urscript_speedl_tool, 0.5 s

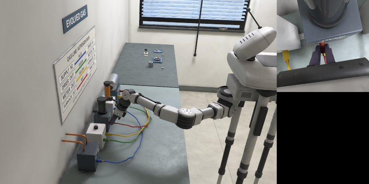R -141 900 1331, -46 88 4, 8 0 100, 15. Base. Camera 1812, 1 46 89, 100 -2 0

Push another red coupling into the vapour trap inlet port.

speedl(in_tool([-0.013, 0.001, -0.008, 0.01, -0.05, 0.00]), a=5)
rq_move(177)
set_base([0.001, 0.000, -0.001])
